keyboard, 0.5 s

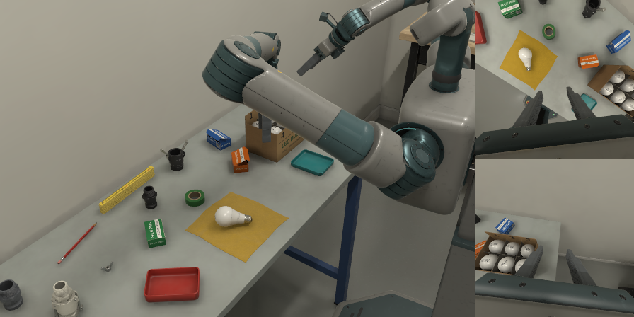R 219 761 1650, -52 76 39, 60 0 80, 60. L 51 758 1227, 0 100 0, -10 0 99, 62. Base. Camera 993, -2 57 82, 100 3 0

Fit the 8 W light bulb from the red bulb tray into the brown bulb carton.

R> d1 r1 w1
